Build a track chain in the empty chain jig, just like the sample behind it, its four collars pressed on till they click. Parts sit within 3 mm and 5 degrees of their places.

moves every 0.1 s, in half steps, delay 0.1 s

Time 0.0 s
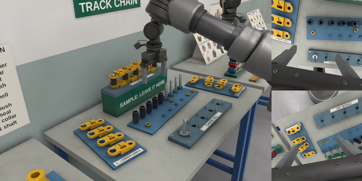C525 R611586557500600500427500432110e672507563 L517605502500600500573500568110e523520442

hold
B505500503
B517500509
B532500516
B542501521
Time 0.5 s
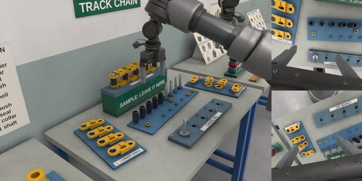C525 R606585560500600500428500430110e665507567 L512603502499600500572500570110e518520443

B543501522
L492506502 B534501517
L504498496 B518500508
hold
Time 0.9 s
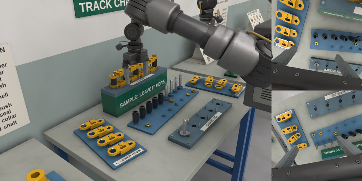C525 R585587570502600499432500427110e648507578 L495606508501600499568500573110e507520446

hold
hold
hold
hold
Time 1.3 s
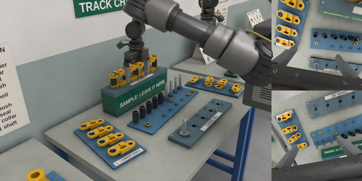C525 R591584566499600501432500427110e650507578 L500603504499600501568500573110e507520445

hold
hold
hold
L506492494
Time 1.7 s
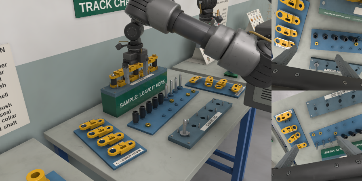C525 R587587570501600499432500427110e648507578 L496606507501600499568500573110e508520447

hold
hold
R486514502500490500460e488496494 L486514498500510500460
R468530505500476498460e474494487 L470532495500526500460
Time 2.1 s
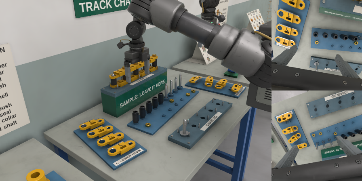C525 R589585567500600500432500427110e649507578 L498604505500600500569500573110e508520447

R446552502500454500460e447506482 L451554478500550500460
R428566496500436500460 L435570464500570500471
R412582493500420500460 L419584453500584500500e471554481
R402592495500412500460 L411592455502592500500e465574479
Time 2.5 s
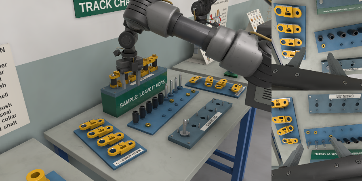C525 R576598568501600500465500406066e635510574 L486617500500600500592500538062e504527444

R398600497500408502463 L407598455502594502500e463588477
R398602497500406502500 L407600455500598502500e471590481
R400598497500406502500e399576459 L409594453500596504500e480588489
R402594497502408502500e401594455 L411592453500596504500e486588500
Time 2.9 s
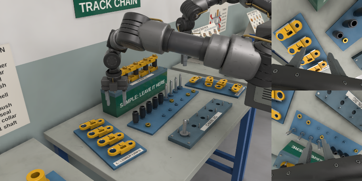C525 R559614567501600499517499402029e620519569 L471633493500600500599500484062e499539441

R404590497502412502500e409600451 L413590455500592504500e494588508
R412584497502420502500e418600445 L421584462500584502500e505588522
R434566498502438502500e439582452 L439564472500566502500e511572526
R458544499500460502500e461560465 L461542481500544502500e511552522
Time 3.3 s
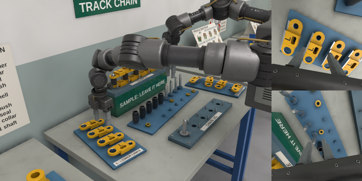C525 R540632567501600500570499429029e599541557 L453652484500600501571501429062e498560444

R480520499500480502500 L482518491502522502500
L496504498502508502500
hold
hold
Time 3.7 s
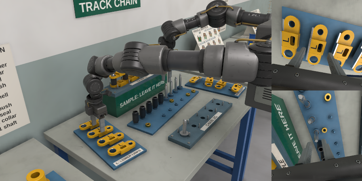C525 R538635567500600500576500435029e596545554 L451654483499600502563502422062e499563445

hold
hold
hold
L500498500
